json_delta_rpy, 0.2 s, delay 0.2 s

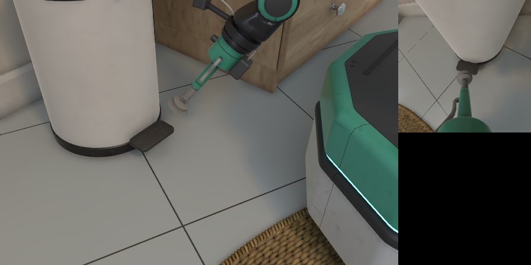R 494 202 124, 46 36 -81, 36 -91 -20, 40. Camera 69 645 587, 49 -58 -65, -76 -65 1

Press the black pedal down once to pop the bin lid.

{"arm": {"position": {"x": 16.3, "y": 8.2, "z": -21.8}}}
